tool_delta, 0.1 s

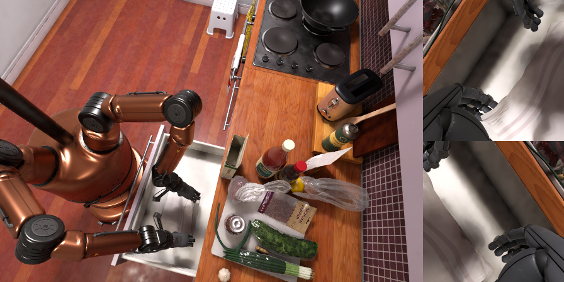R -61 1056 -8, 1 100 1, 100 -1 -8, 53, tips 13 6 104, 18 72 105, 4 73 105, -11 73 102. L -46 1054 156, 0 100 0, -92 0 38, 55, tips 13 -5 105, 18 -72 105, 3 -73 105, -10 -74 102. Camera 1833, 5 93 37, 100 -6 0

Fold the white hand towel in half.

R500500517500500500491t500505500i500495500m500495500r500495500 L502500516500500500491t500496500i500506500m500505500r500504500
